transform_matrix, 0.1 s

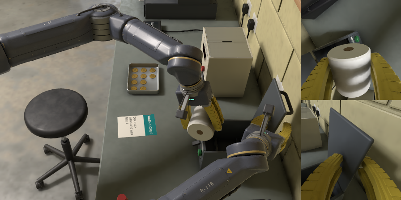R 921 122 216, 60 71 -37, 78 -63 5, 35. L 725 173 172, 29 -13 -95, -87 36 -32, 77. Camera 531 -499 982, 3 70 -72, 100 -5 0
right matrix: 0.196 0.776 0.600 0.921 0.321 -0.629 0.708 0.122 0.926 0.054 -0.372 0.216; gripper: 0.035
left matrix: -0.386 -0.875 0.293 0.725 -0.922 0.364 -0.130 0.173 0.007 -0.320 -0.947 0.172; gripper: 0.077

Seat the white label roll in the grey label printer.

right matrix: 0.195 0.776 0.600 0.921 0.321 -0.628 0.708 0.122 0.927 0.054 -0.372 0.216; gripper: 0.034
left matrix: -0.220 -0.922 0.319 0.763 -0.975 0.209 -0.069 0.176 -0.003 -0.326 -0.945 0.168; gripper: 0.060
